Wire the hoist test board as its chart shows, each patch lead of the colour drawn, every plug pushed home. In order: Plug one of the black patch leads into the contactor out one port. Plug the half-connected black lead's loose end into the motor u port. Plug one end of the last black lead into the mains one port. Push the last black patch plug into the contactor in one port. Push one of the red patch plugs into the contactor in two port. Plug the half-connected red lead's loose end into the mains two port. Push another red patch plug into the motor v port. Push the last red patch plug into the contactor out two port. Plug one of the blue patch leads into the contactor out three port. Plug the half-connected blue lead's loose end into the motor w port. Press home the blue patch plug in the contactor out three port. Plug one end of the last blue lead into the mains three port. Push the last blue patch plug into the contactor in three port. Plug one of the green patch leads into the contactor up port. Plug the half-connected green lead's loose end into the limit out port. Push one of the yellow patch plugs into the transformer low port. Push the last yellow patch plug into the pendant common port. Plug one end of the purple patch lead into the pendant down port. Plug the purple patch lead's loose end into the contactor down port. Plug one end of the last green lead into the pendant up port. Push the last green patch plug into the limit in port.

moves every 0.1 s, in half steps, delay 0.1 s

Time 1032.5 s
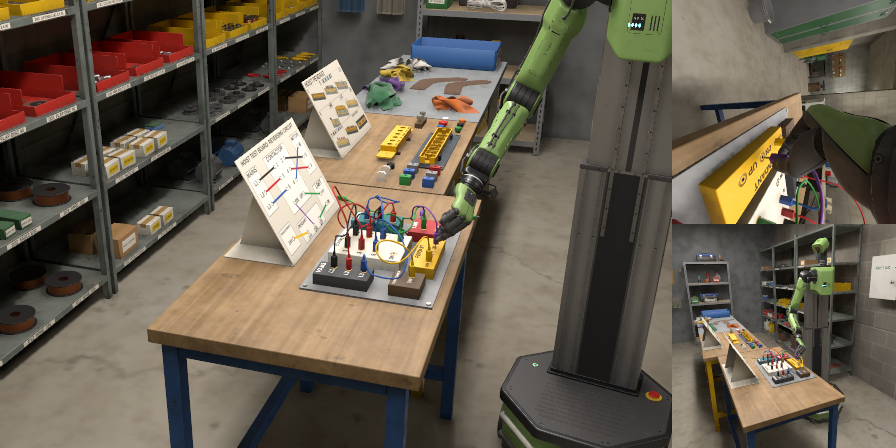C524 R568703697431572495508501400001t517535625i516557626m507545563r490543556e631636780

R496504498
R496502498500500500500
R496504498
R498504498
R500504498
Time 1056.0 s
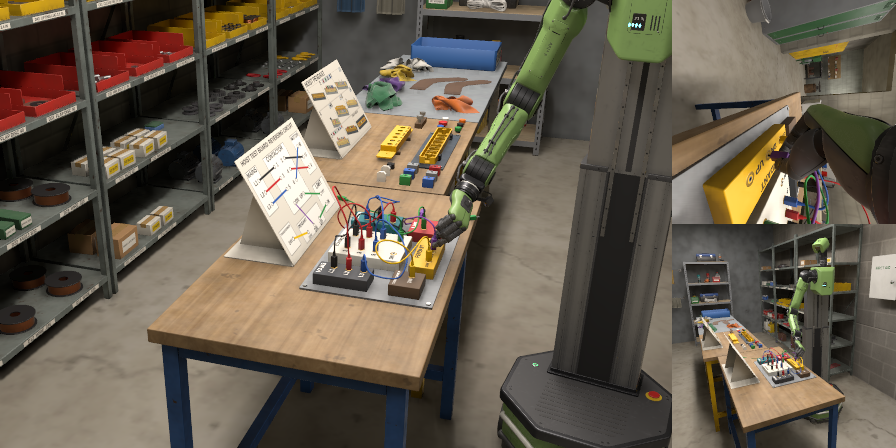C524 R566707697430571492509498400000t515537624i516559625m506545562r490543556e631636778

R506504506
R506508508
R506512510502502498500
R508516512
R508520514504502498500
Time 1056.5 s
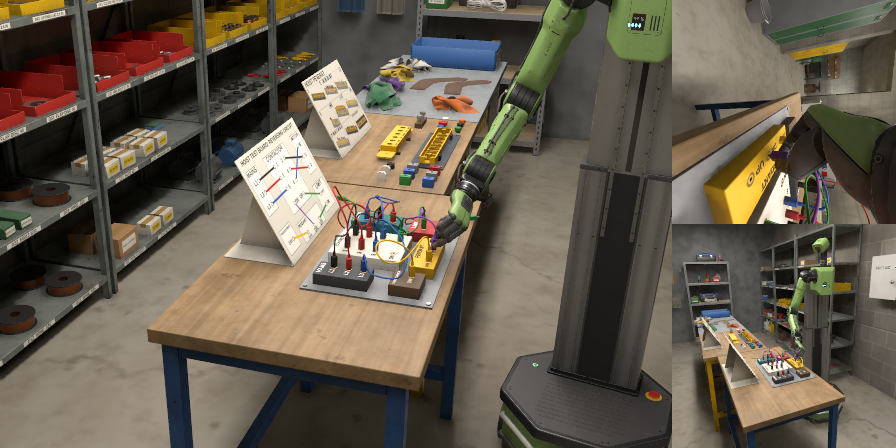C524 R566707697430571492509498400000t514537623i516559625m506545562r490543556e631636778

R506520514
R504520512
R504518514504502496500t507525488i506468483
R504518514
hold
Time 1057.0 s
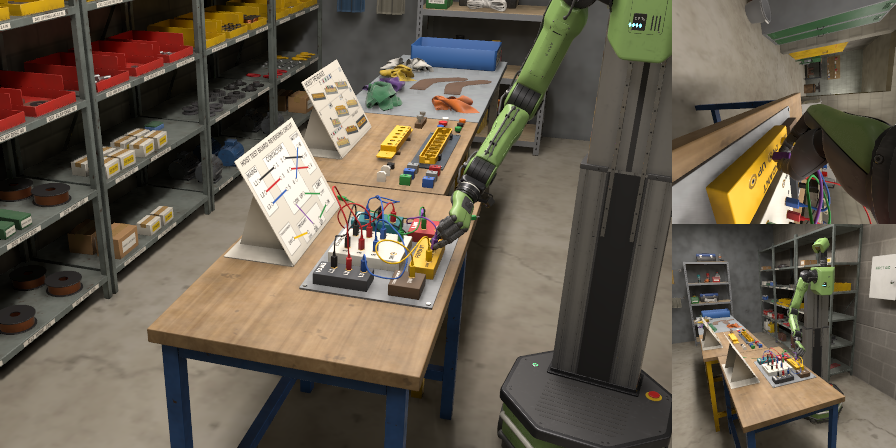C524 R567708697430571492509498400000t511538623i516559625m506545562r490543556e631636778

R504518514t509525489
hold
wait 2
R498508512504502498500
R496502510504500500500
R496506512
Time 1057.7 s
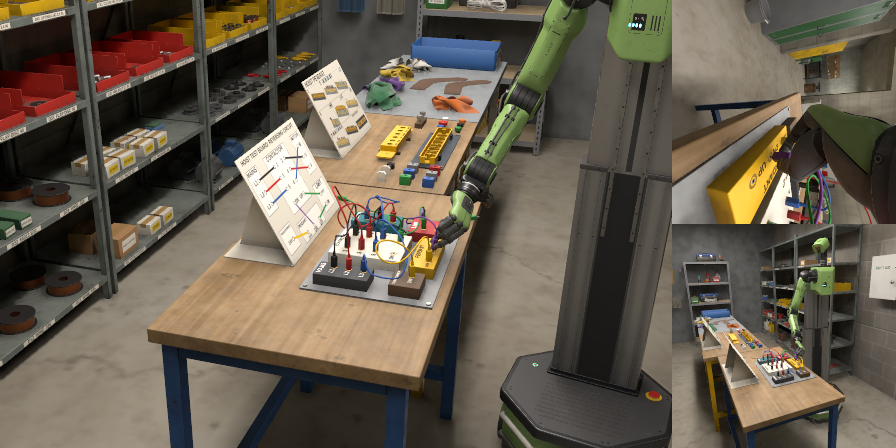C524 R566707697430571493509498400000t513538623i516559625m506545562r490543556e631636778

R500512512502502498500
R504516514
R506520516504502498500
R504522516
R500522514
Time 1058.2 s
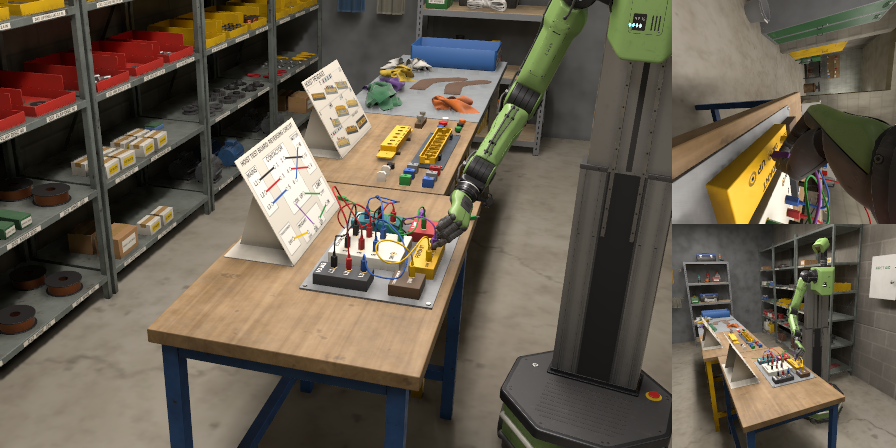C524 R566708697430571492509498400000t513538623i516560625m506545562r490543556e631636778

Rt505527487i506469484
R502522516
R502522516506502496500
hold
hold
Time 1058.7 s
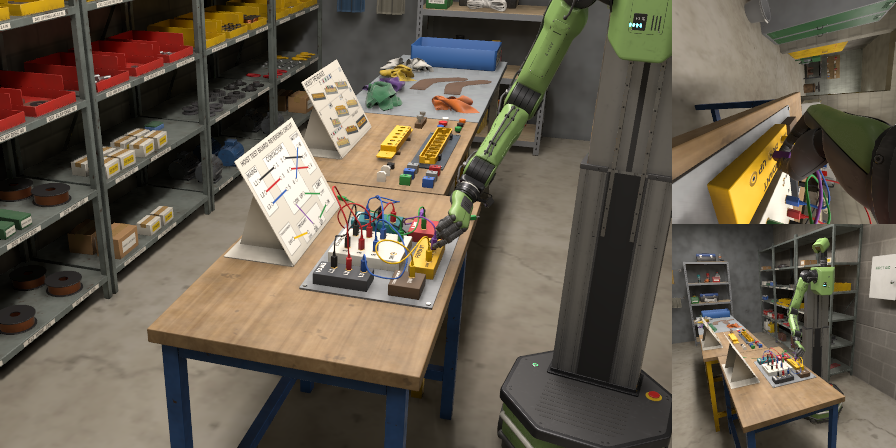C524 R566708697430571492509498400000t512539623i515560626m506545562r490543556e631636778

R500510510504500498500
R500502508502500500500
hold
R502510510504502498500
R504516512
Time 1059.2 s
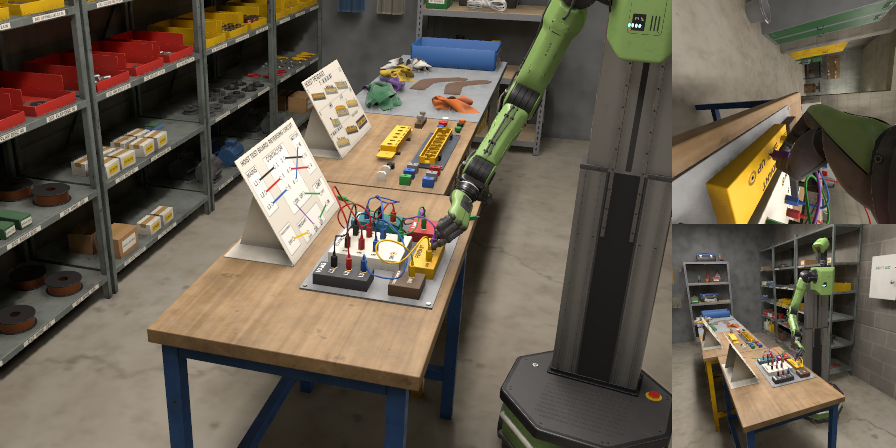C524 R566707698430571492509498400000t514539623i516560626m506545562r490543556e631636778

R506518514
R504518514
R500520514
hold
R502520514
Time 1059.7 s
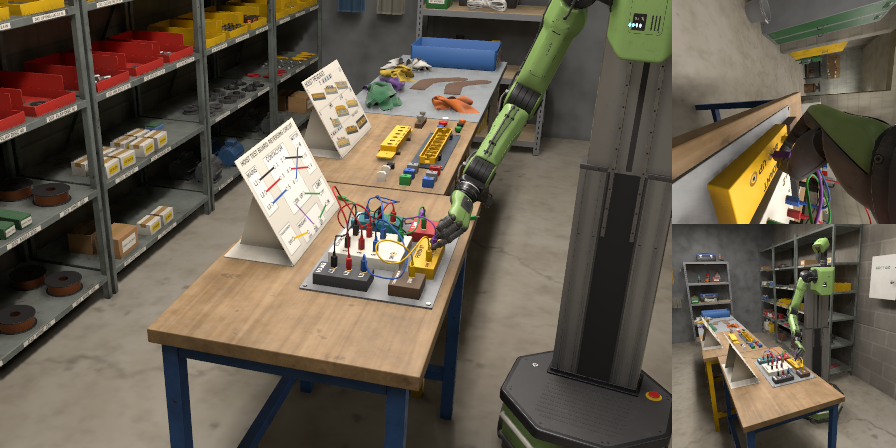C524 R566708697430571492509498400000t512539622i515561626m506545562r490543556e631636778

R502520514
hold
hold
R502510512504500498500
R502502510
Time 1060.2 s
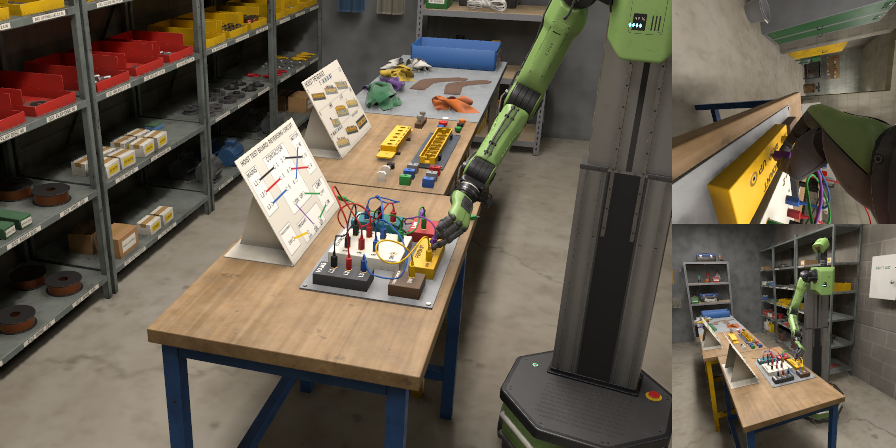C524 R566708698430571492509498400000t512539622i515561626m506545562r490543556e631636778

R504506510
R506510512
R508516516
R508520516504502498500
R506522516
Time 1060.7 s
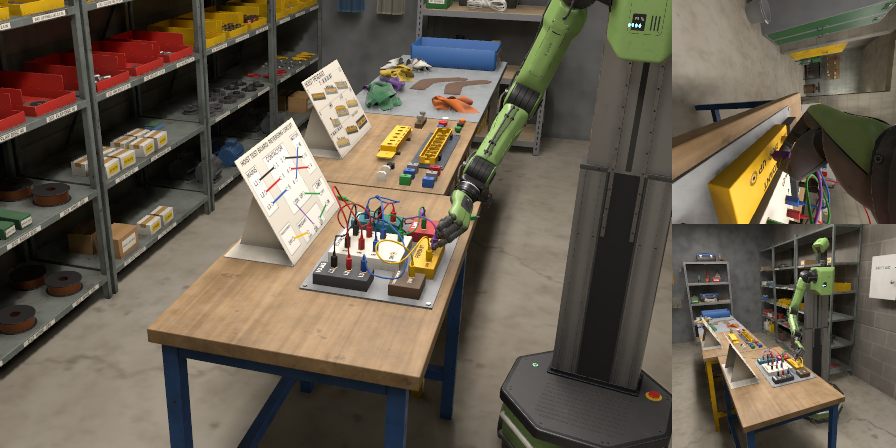C524 R567708698430571492510498400000t512539622i515561626m506545562r490543556e631636778

R504522516
R504522516506502496500
R504522518
hold
hold
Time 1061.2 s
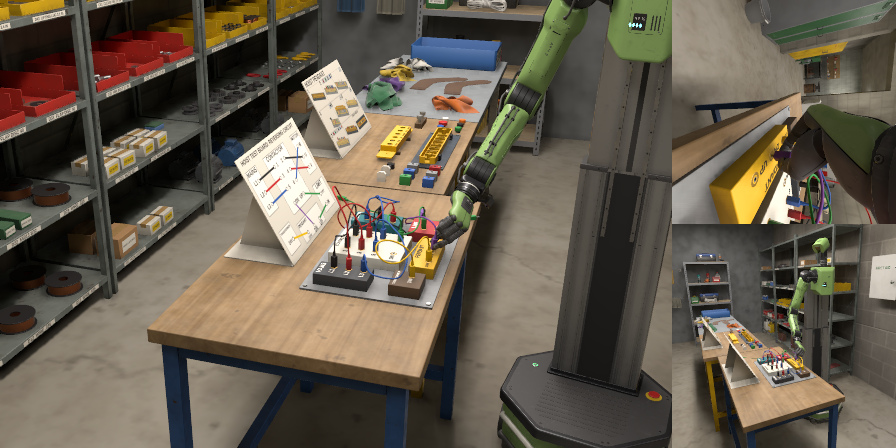C524 R567708698430571492509498400000t511540622i515561626m506545562r490543556e631636778

hold
hold
hold
R504510514504500498500
R502502512
R502504512
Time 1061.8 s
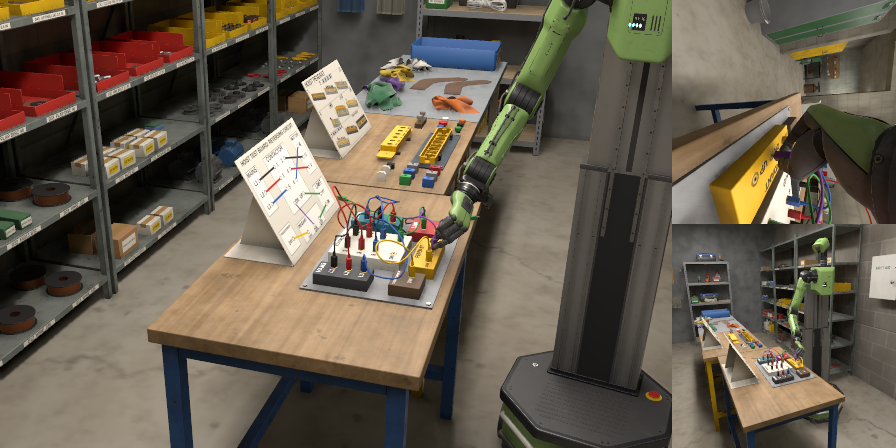C524 R567708698430571492509498400000t511540622i515561626m506545562r490543556e631636779

R506510514
R508516518
R510520520
R506520518506502496500
R504520518
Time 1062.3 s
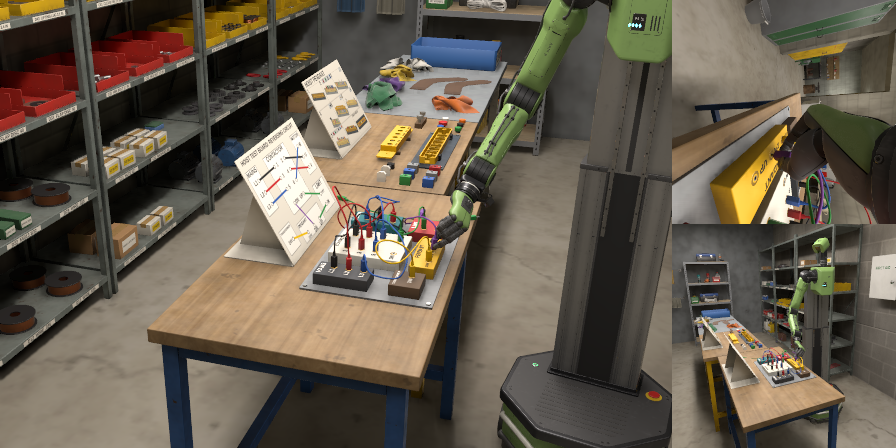C524 R567708698430571491510497401000t511540622i515562626m506545562r490543556e631636779

R506520518
R506522518
hold
hold
hold
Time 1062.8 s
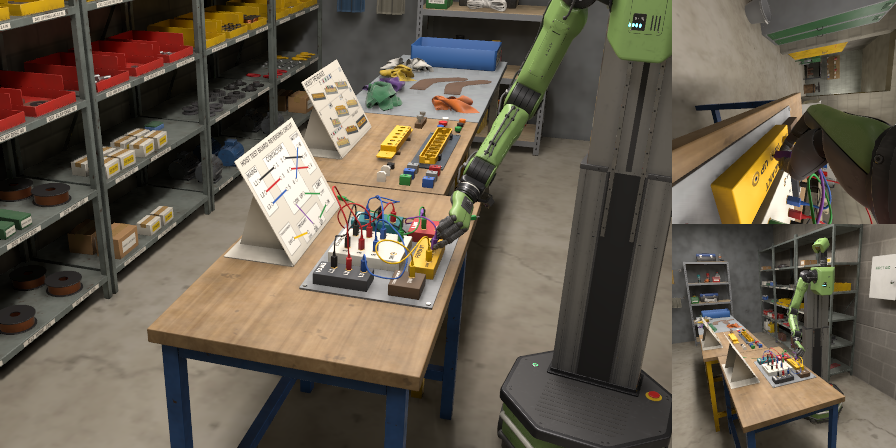C524 R567708698430571492509497400000t510541622i515562626m506545562r490543556e631636778

hold
hold
R502508510504500498500
R498498504502500500500t506519492i505473489
R498498504500500500500t501507498i501491498
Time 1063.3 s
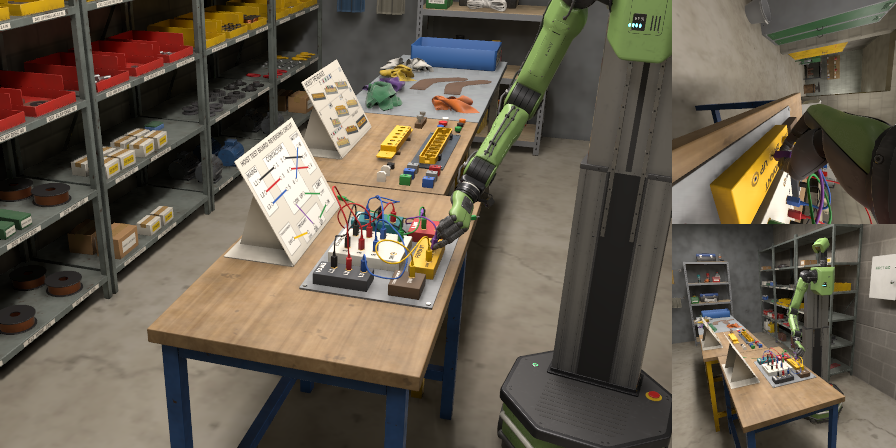C524 R567708698430571492509498400000t512540622i516562626m506545562r490543556e631636779

R500500504t499500500i500501500
Rt498499500i500502500
Rt499497499i500503499
Rt499496499i500503499
Rt502492501i500503499m500499505r500498504
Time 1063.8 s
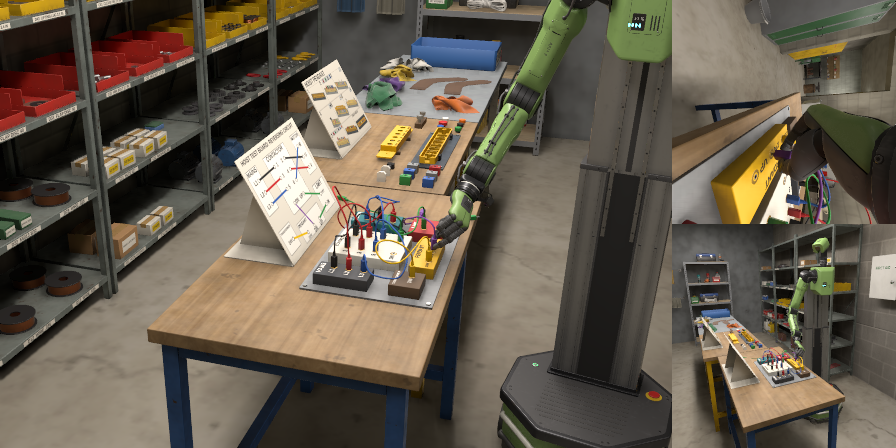C524 R567708698430571492509498400004t510537622i515567626m506545562r490543556e631636779

Rt503492502m500499506r500497506
Rt504493502i500499500m500501507r500498508
Rm500500506
Rm500500505r500500504
R500498498t501499501i500498500m500499504
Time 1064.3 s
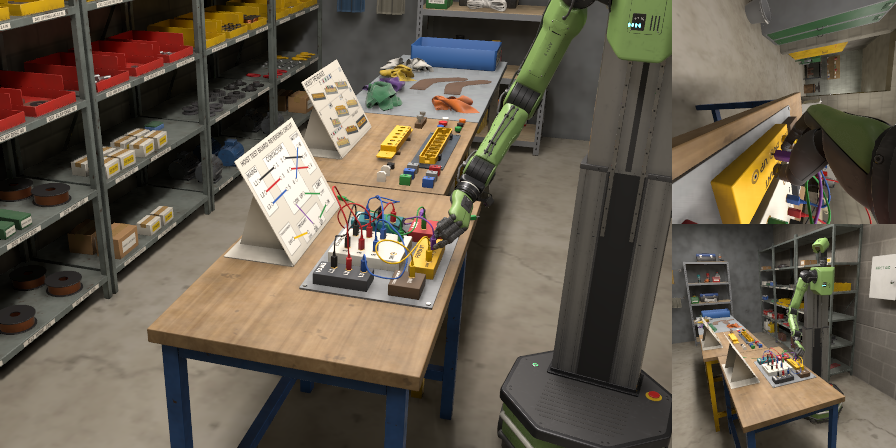C524 R567708698430571492509498400012t514529624i515567625m506544572r490540564e631636779

R502498498r500500502
Rt501499500i500499500
hold
R502500500
R504500498502500500500
R504498498
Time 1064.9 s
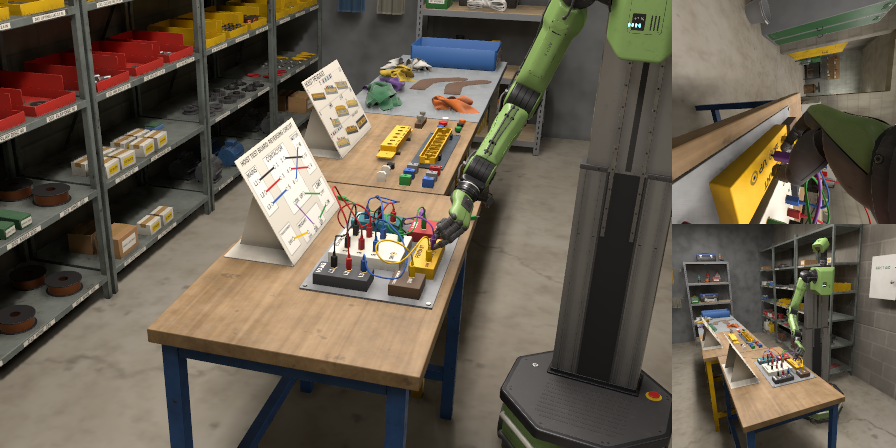C524 R567708698430571492509498400013t515527624i515566625m506543574r490540566e631636779

hold
R502498500
R504498500
hold
R504500498500498500500
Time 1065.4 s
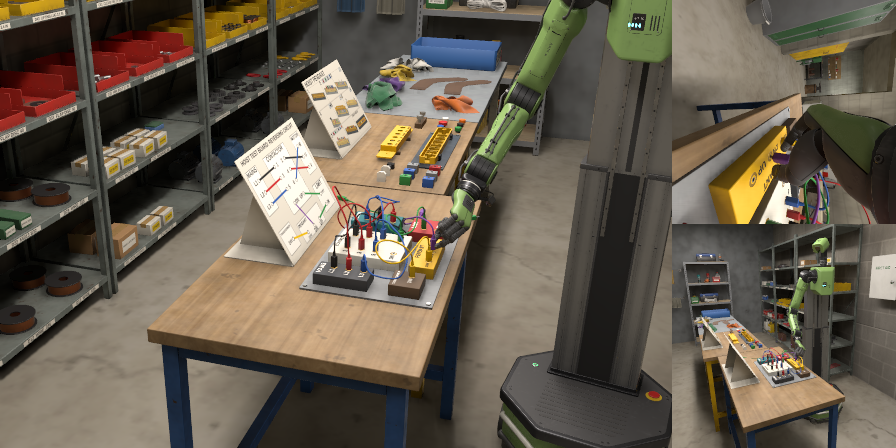C524 R568707698430571492510498400013t515527624i515566625m506543574r490540566e632636779

R504498498
R504498498502500500500
R502498500502500500500
R502498498
R504498498
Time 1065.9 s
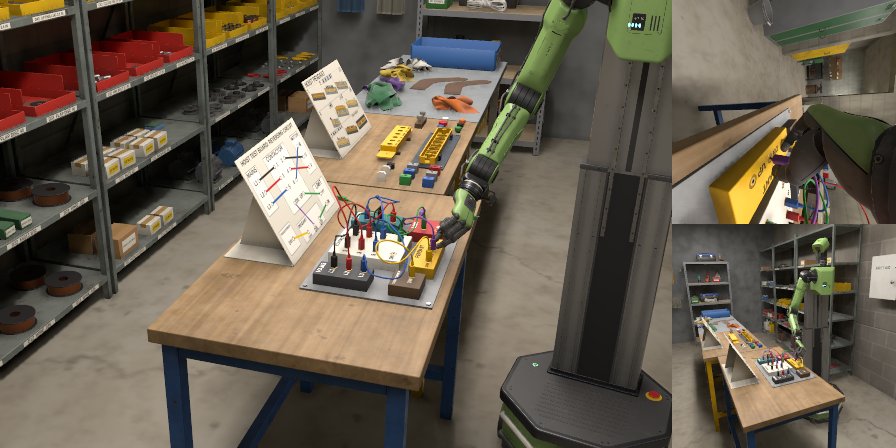C524 R569707697430571492510499401013t515527624i515566625m506543574r490540566e632636779

hold
hold
R502498500
R504498500
R504498500502498500500
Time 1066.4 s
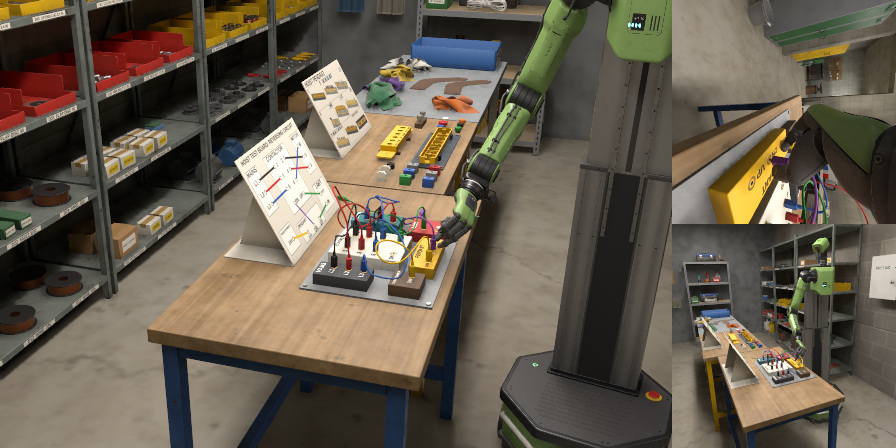C524 R569706697430571492510499401013t515527624i515566625m506543574r490540566e632636780

hold
hold
R502500500500500500500
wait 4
R500498498
hold
hold
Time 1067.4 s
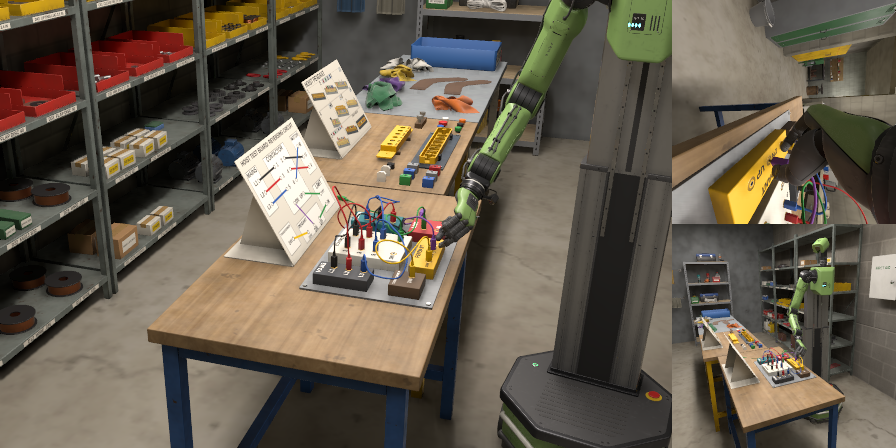C524 R570706697430571492511500401013t515527624i515566625m506543574r490540566e633636780

R498500500
hold
R498500498
R498500498
R496500498
R496500500
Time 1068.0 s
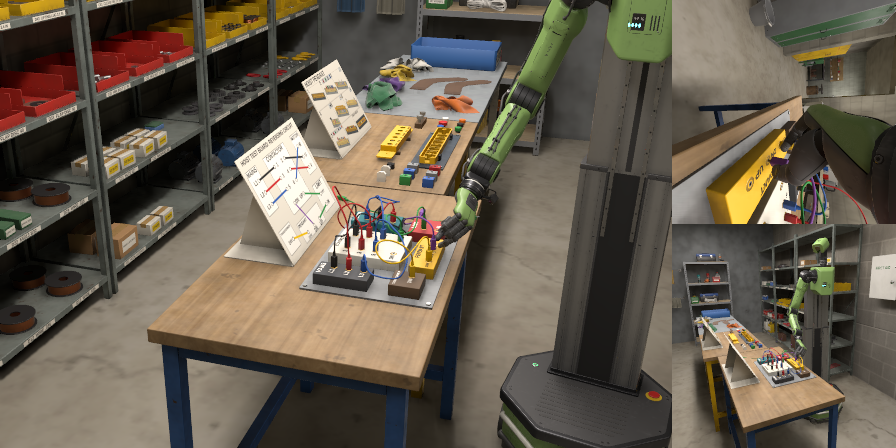C524 R569706697430571493511500401013t515527624i515566625m506543574r490540566e632636779

R496500500
R496500500
R496500498500502500500
R496500498
R496502500
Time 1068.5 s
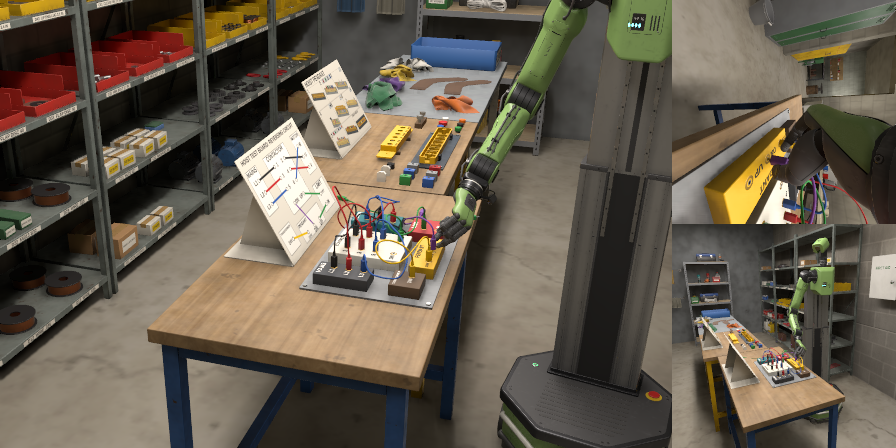C524 R568706697430571493510500401013t515527624i515566625m506543574r490540566e632636779

R496502500
R496500500
R496500500
R496500500
R496500498
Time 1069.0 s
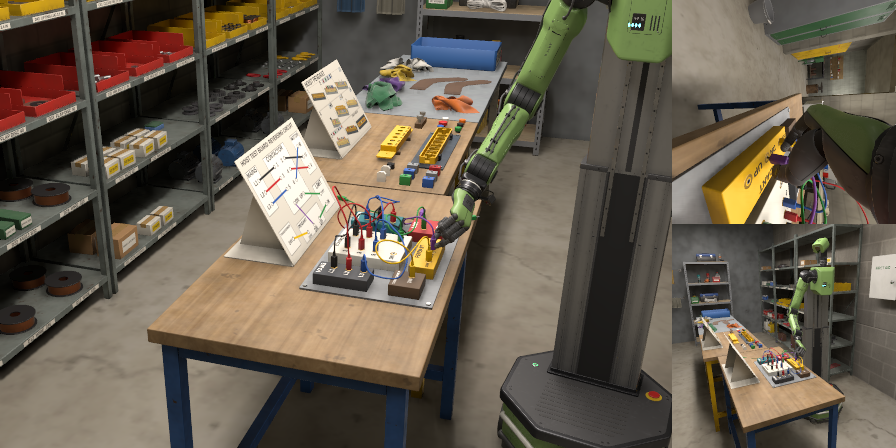C524 R567706697430571493510500400013t515527624i515566625m506543574r490540566e631636778

R496500498
R498500500500502500500
R498500500
R498500500
R498500498
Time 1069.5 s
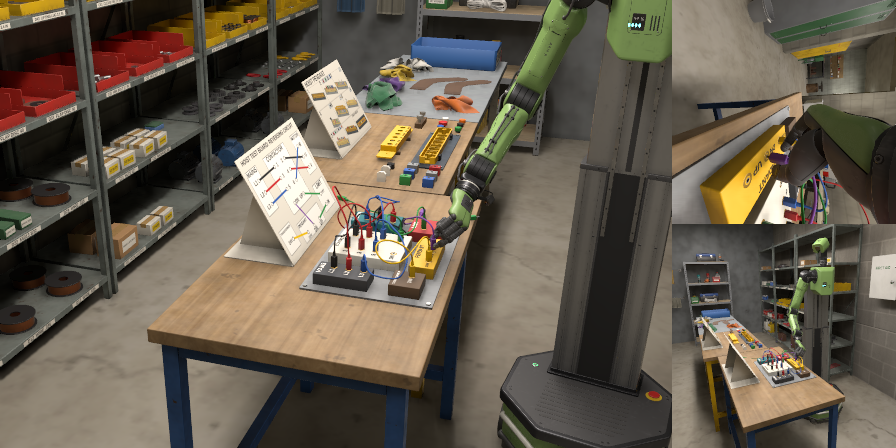C524 R566706696430571494509500400013t515527624i515566625m506543574r490540566e631636777

R498500498
R498500500
R498500500
hold
hold
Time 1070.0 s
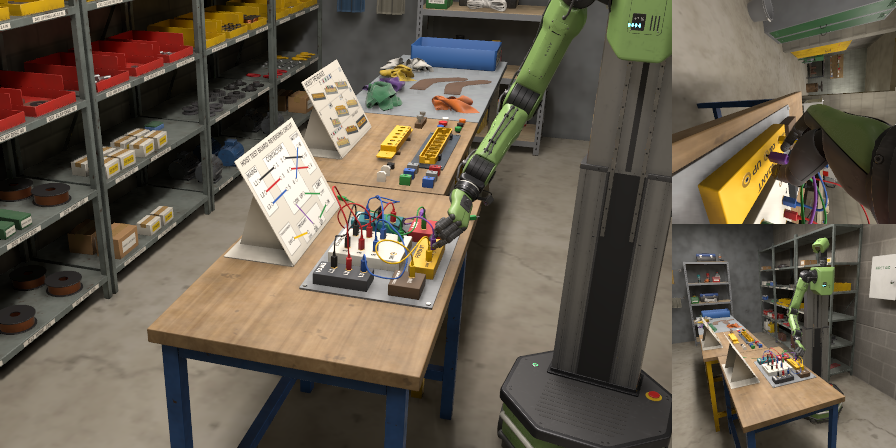C524 R566706696430571494509500400013t515527624i515566625m506543574r490540566e630636777

Rt500503500i500496500
Rt500504500i500495500
R500500500i500495500
Rt500504500i501494500
Ri501495500
Rt500503500i501494500
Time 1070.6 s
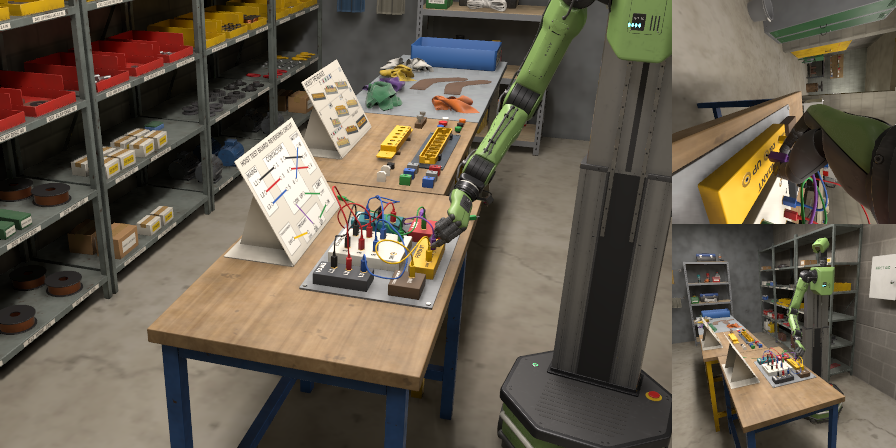C524 R565707696430571494509500400005t515532624i516560626m506543574r490540566e630636777

Rt500501500i500497500
Rt500507498i501492497r500500499
Rt501516495i502484493m500500497r500500497
Rt502522492i504478490
Rm500500497r500500497
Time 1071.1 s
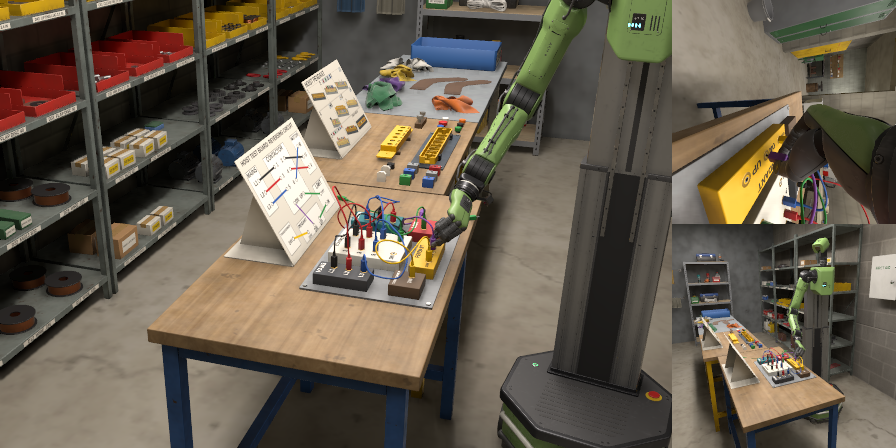C524 R565707696430571494509500400002t515533624i516556625m506544572r490540564e630636777

R504498500t502522492m500500497r500500497
R506498500m500500497
Rm500500497r500500497
R502498500500500500500i504478490m500500497r500501497
hold
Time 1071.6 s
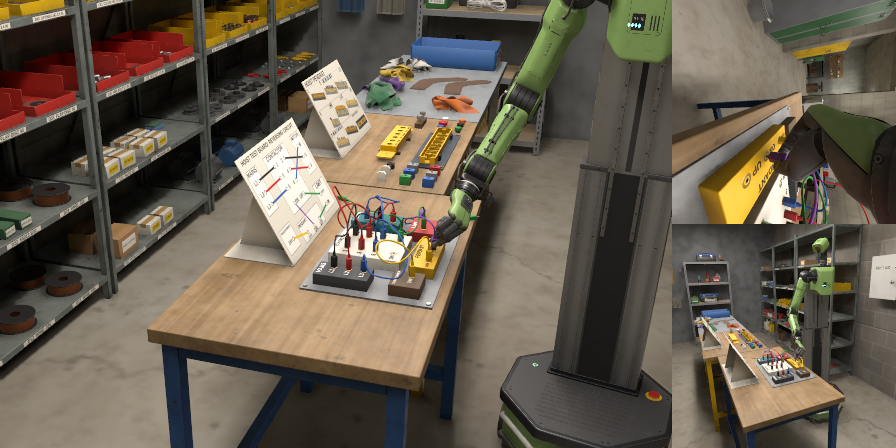C524 R566706696430571494509500400001t515534624i516557625m507544568r490540560e631636777

Rm500500497r500501497
hold
hold
R502500500502498502500t503528488i506472486m500501498r500501499
R504500502504494506500t503530486i506470484
R504504502t503531486i506469484r500502499
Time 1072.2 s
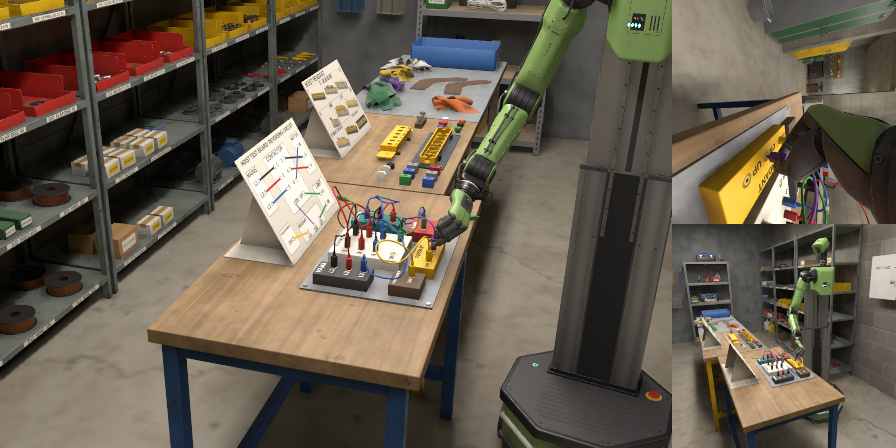C524 R566707696429570494510501401001t515535624i516556625m507545564r490542556e631636777

R504506502
R504508504
R502510506502502498500
R502510506
hold
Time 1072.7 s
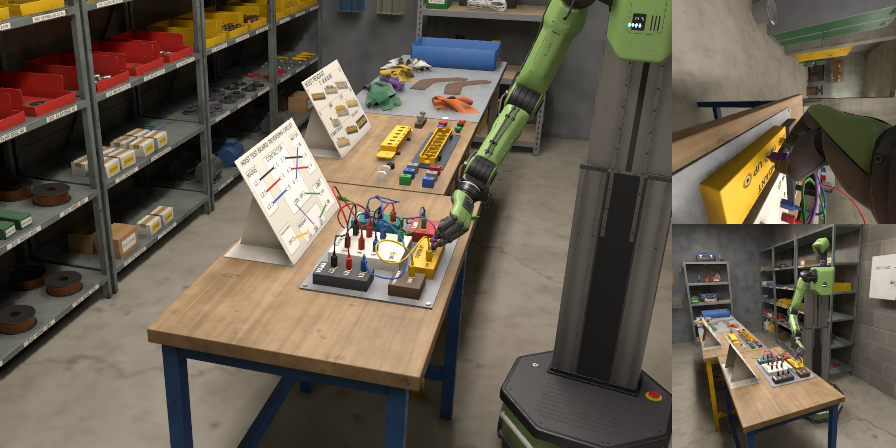C524 R566707696428569493511502401000t514536624i516557626m507545563r490544555e631636777

hold
Rt506529486i506468483
Rt506529487i506469484
R498502506t506527488i506470485
R494496504500500500500
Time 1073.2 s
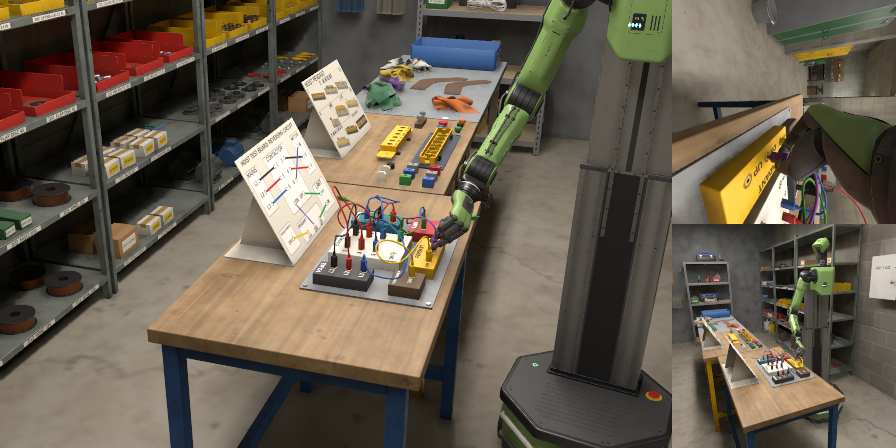C524 R566707696428569493511502401000t514536624i516557626m507545563r490544555e631636777

R496496504t505526489i506471486
R498498502
R498500500t503526489i506472486
hold
R500502502502500500500
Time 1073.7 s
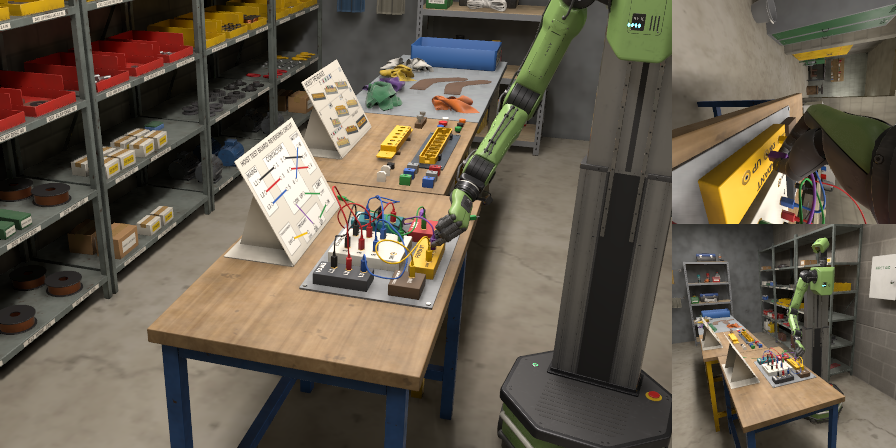C524 R565706696428569493511501401001t517535624i516557626m507545563r490544555e631636777

R502504504t502525490
R504506504i506473487
R504506506
R502508506i505473487
R500510506502502498500
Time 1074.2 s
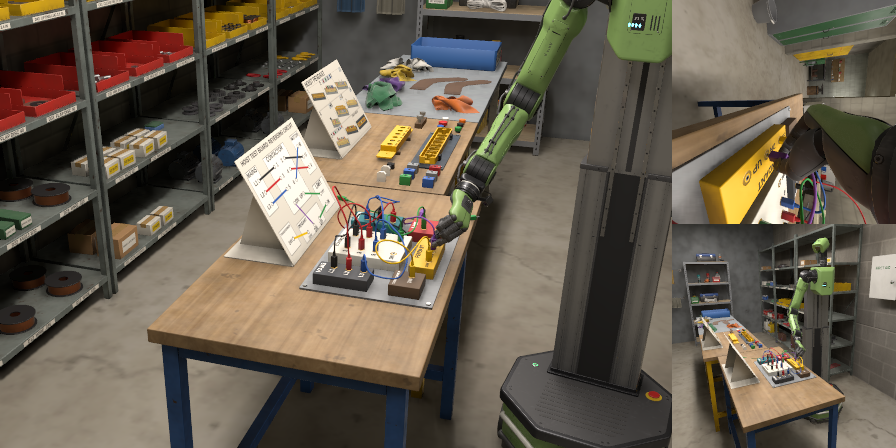C524 R566707697428569493512502401001t516535624i516557626m507545563r490544555e631636777

hold
hold
R500502504502500500500
R500498502
R500498502500500500500
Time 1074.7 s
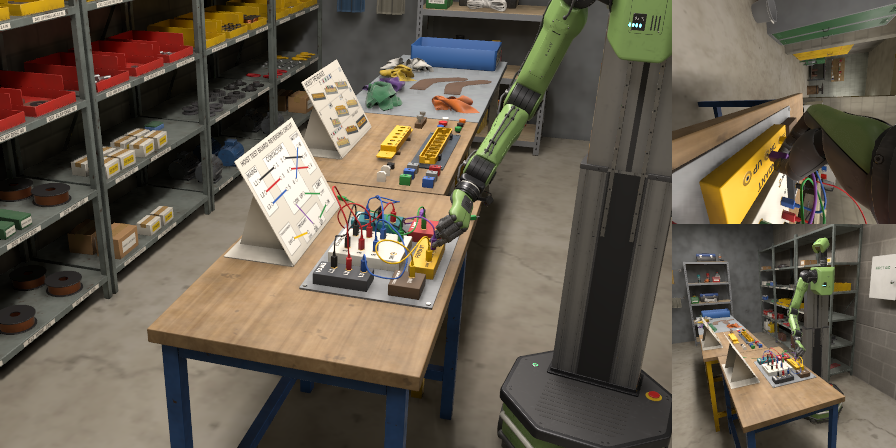C524 R566706696428569493511502401001t516535624i516557626m507545563r490544555e631636777

hold
hold
R500502502
R500504502
R502504504
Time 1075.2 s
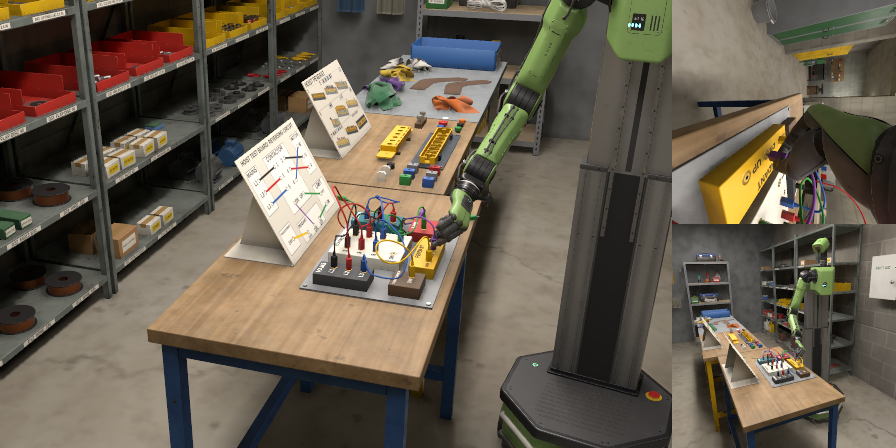C524 R566706696428569493511501401001t517535624i517557626m507545563r490544555e631636778

R504506506
R506506506
R504508506
R502510506
R502510506504502498500
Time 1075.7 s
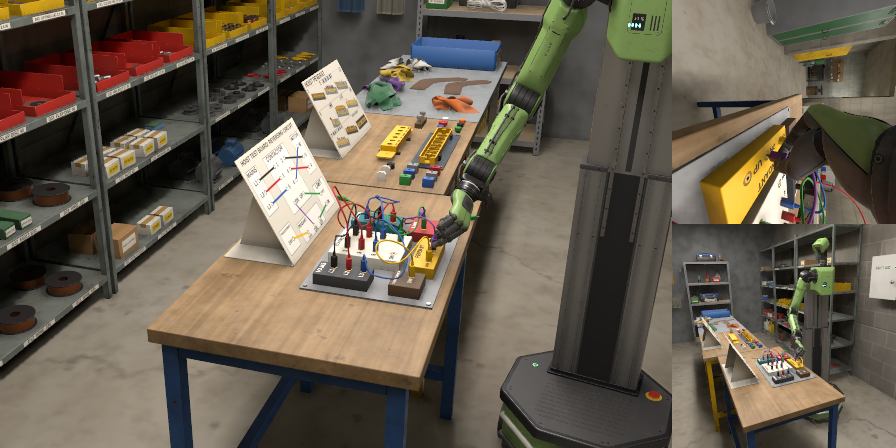C524 R566707697428569492512501401001t516535624i516557626m507545563r490544555e631636778

hold
hold
R502506506502500500500t503527488i506470484
R504504508t503528487i506468483
R504508508t504529487
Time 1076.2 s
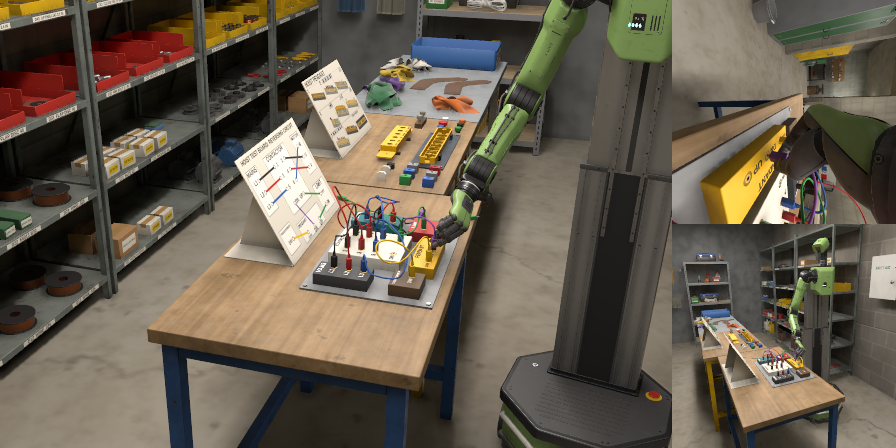C524 R566707697428569493512502401001t515536624i516557626m507545563r490544555e631636778

R506512510502502498500
R508516512
R508520514
R504520514504502498500
R502522512
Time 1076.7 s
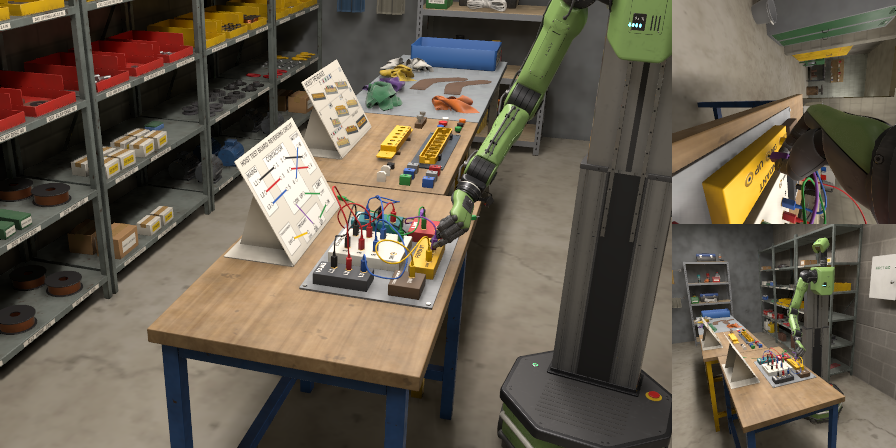C524 R567707697428569492512501401000t514536624i516558626m507545563r490544555e631636777

hold
R504522514
hold
hold
hold
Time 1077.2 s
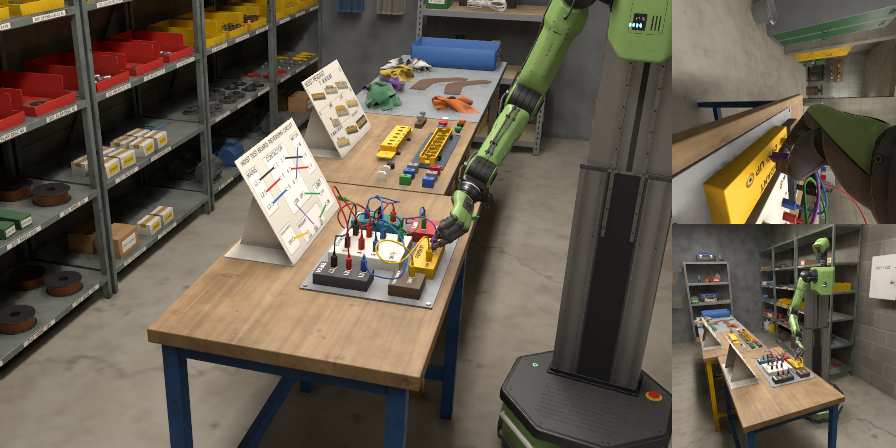C524 R567707697428569492512501401000t512536624i516558626m507545563r490544555e631636777

R498510510
R492500506504502498500
R492504506t506529487
R498510508
R502514510
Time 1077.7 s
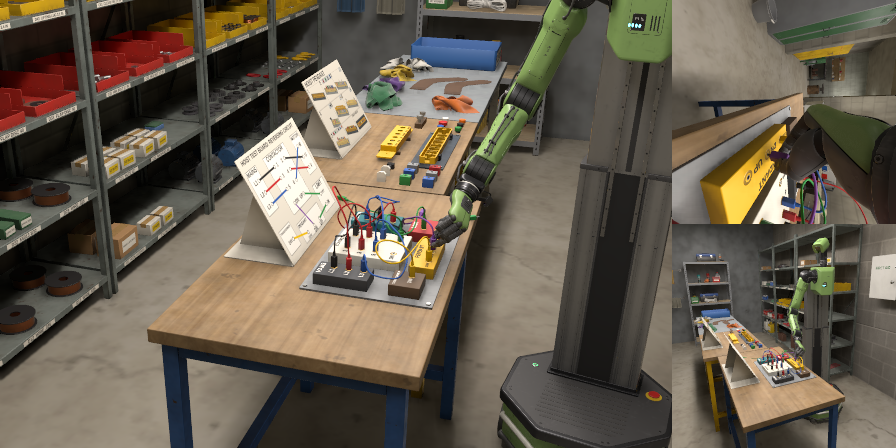C524 R566707697428569493511502401000t515536624i516557626m507545563r490544555e631636777

R504518512t503529486
R500518510504502498500
R498518510
R498518510
hold
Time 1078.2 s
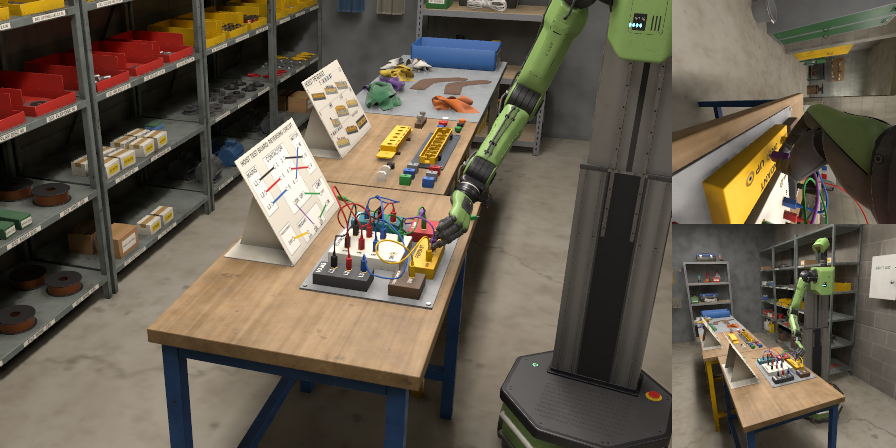C524 R566708697428569493511502401000t513537623i516558626m507545563r490544555e631636777

R500516512
hold
hold
R496508508
R496502504502500500500
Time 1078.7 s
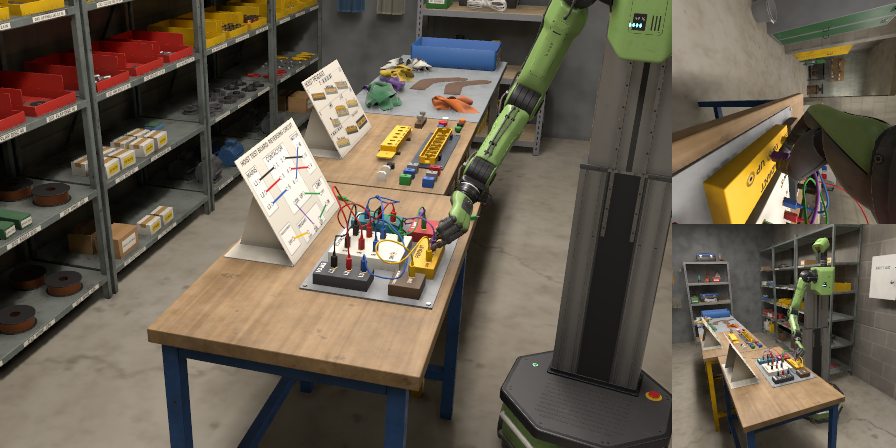C524 R566708697428570493511502401000t513537623i516558626m507545563r490544555e631636777

R496504506502500500500
R498510508
R502514510504502498500
R504516512
R500518512
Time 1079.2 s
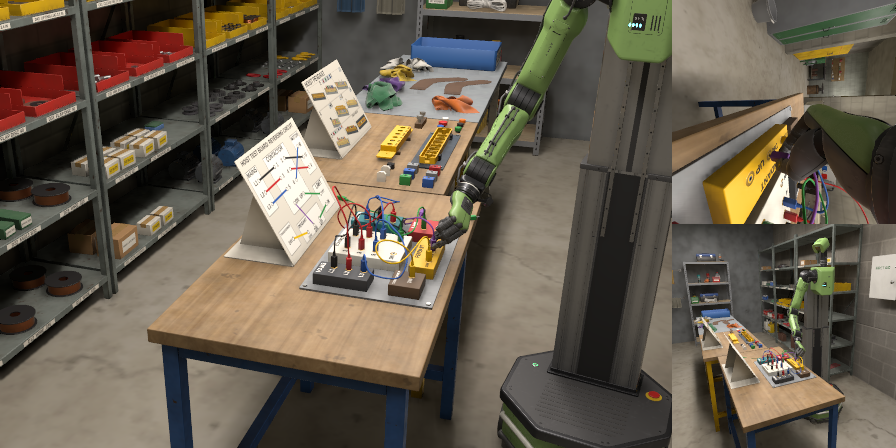C524 R566708697428570493511502401000t513537623i516558626m507545563r490544555e631636777

R496518512
R498518512
R500518512
hold
hold
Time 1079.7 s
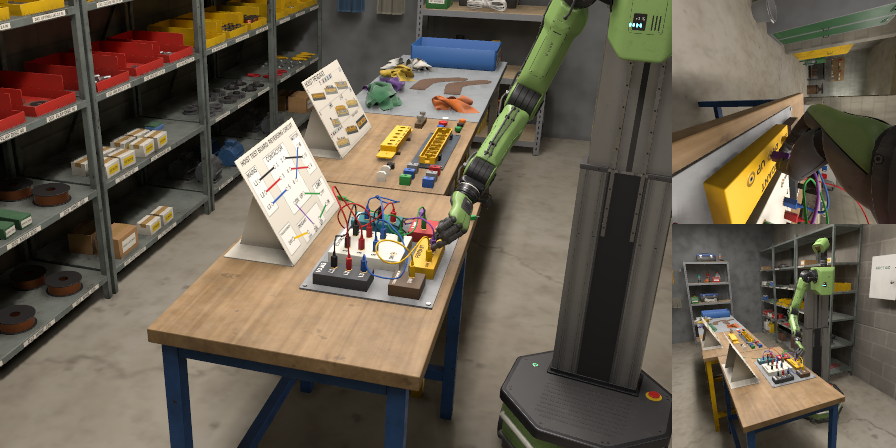C524 R566708697428569493511501401000t513537623i516558626m507545563r490544555e631636776

R496508506
R492502502502502500500
R492504504
R498510508502500500500
R500514510t503528487i507467482
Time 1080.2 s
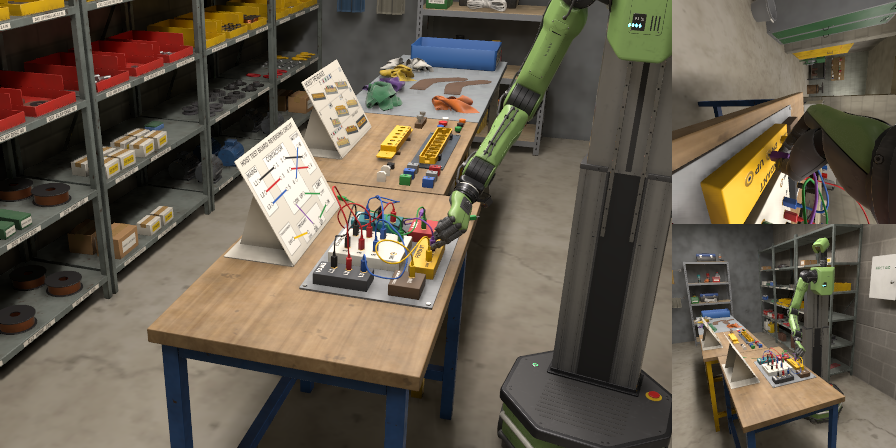C524 R565708696428569493511501401000t514537623i516558626m507545563r490544555e631636776

R502518512504502498500
R500518512
R496520510
R496520512
R500520512
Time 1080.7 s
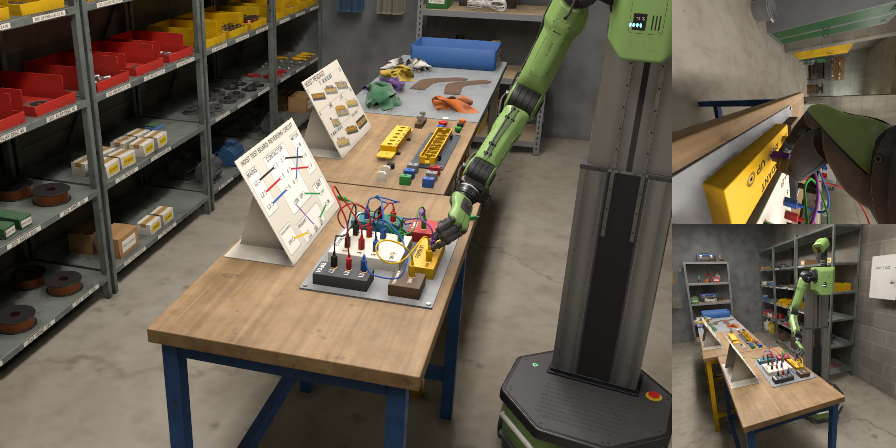C524 R566709697429570494510502401000t513537623i516558626m507545563r490544555e631637776

hold
hold
hold
R498514512
R498510510
R496502504502500500500
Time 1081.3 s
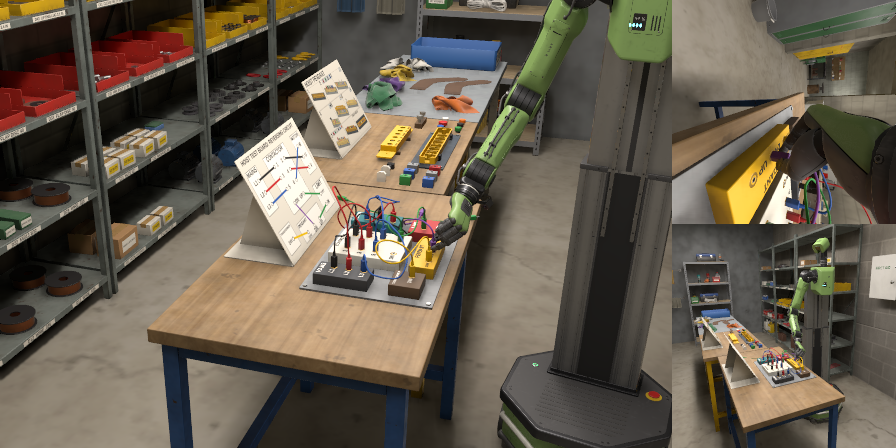C524 R566709696429570494510502401000t513537623i516558626m507545563r490544555e631637776

R496498502500500500500t501514495i503482493
Rt499500500i500501500
Rt499499500i500502500
Rt500497500i500502500
Rt500496500i500502500
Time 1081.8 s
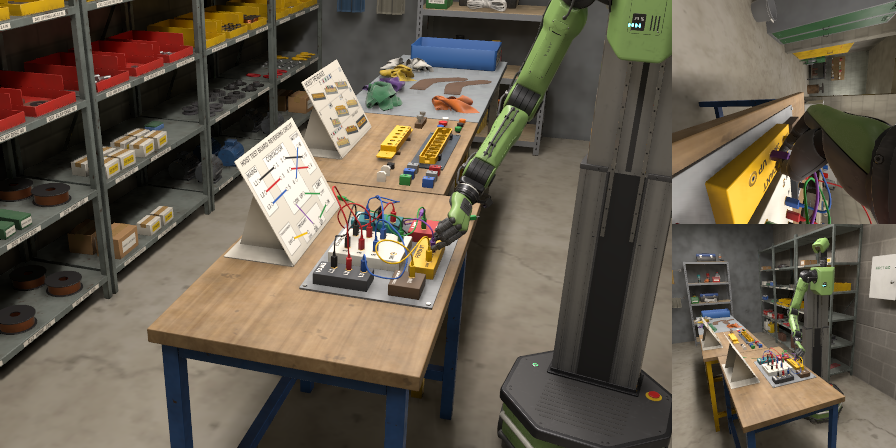C524 R566709697429570494510502401003t513535623i515562626m507545563r490544555e631637776

Rt500493500i499506499m500500502r500499502
Rt501494501m500500504r500499505
Rm500499504r500499505
R500498498t502498501i500501500m500499507r500499505
Ri500499500r500499505
